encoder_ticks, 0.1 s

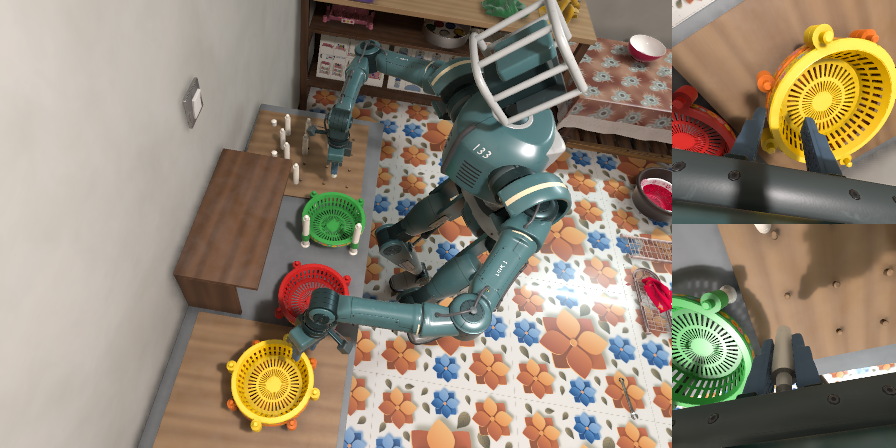R joints 69 56 -79 118 77 -90 83, 390 -224 117, -1 -1 -100, -37 -93 1, 19. L joints 80 41 -83 65 -107 78 -40, 618 341 132, 21 10 -97, 88 41 23, 40. Torso joints 342. Base. Camera 714 675 1219, -20 -52 -83, -96 25 8
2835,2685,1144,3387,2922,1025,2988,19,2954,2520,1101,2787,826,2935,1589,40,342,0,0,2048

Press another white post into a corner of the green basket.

2846,2612,1152,3445,2931,979,3111,0,2954,2520,1101,2787,826,2935,1589,40,342,0,0,2048
